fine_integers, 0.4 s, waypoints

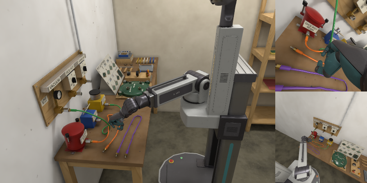R 545 280 107, 3 -1 -100, 93 -36 3, 4, tips 18 31 104, 18 65 105, 6 36 86, -9 31 78, -18 32 70. Base. Camera 216 1264 925, 16 -86 -48, -99 -15 -6
54491,28038,10742,25720,17642,246,437,1776,3094,10390,1784,6486,10528,630,3577,8628,-883,3112,7832,-1840,3235,7007,0,0,0

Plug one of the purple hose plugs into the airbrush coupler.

52277,37857,1220,23004,21446,54,431,1726,3154,10377,1771,6456,10522,671,3515,8573,-909,3074,7770,-1811,3261,7068,-3,-16,1
